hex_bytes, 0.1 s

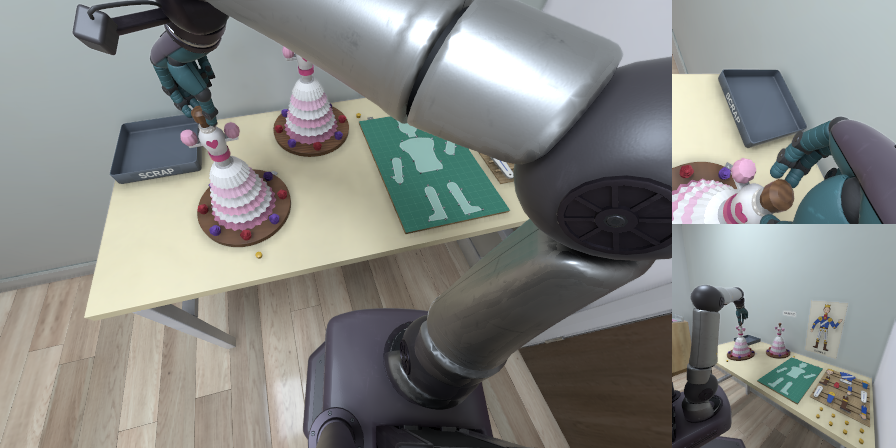R -214 284 378, 1 100 0, -79 1 61, 31, tips 15 24 124, 24 70 125, 6 70 125, -10 41 66, -21 39 59. Base. Camera 547, 0 86 52, 100 0 0

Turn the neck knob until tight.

8068007F87F87FA599ADC800800800800800800800800800800800800800800800800800800
